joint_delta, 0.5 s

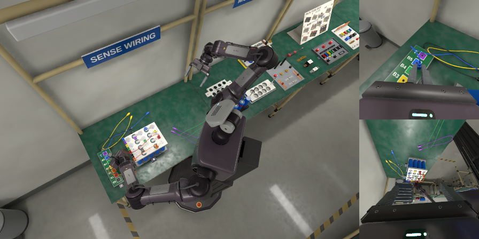R joints 32 147 -62 122 -19 68 46, 268 -420 446, 23 63 -74, -94 34 0, 110. L joints 71 25 -123 67 -5 -27 -63, 660 137 76, 71 -12 -70, -16 -99 0, 11. Torso joints 832. Base. Camera 183 390 1560, 7 -42 -91, -95 -30 7

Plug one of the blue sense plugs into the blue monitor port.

R501501500501500500500500 L467446512375495567500489 B500500500
